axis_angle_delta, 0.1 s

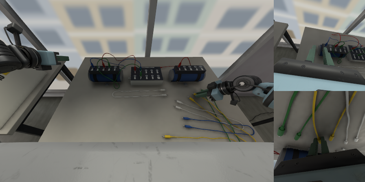R 503 -388 825, 30 39 -87, -81 59 -2, 12. L 564 350 1046, 81 -8 -58, -9 -100 0, 25. Base. Head 0 54. Camera 186 0 1304, 59 0 -81, 0 -100 0

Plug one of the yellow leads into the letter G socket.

right position: -0.3 -0.4 4.0; rotation: -0.81 0.58 0.00 7.8; gripper: 0.0
left position: 0.0 0.0 0.0
base: 0.0 0.0 0.0
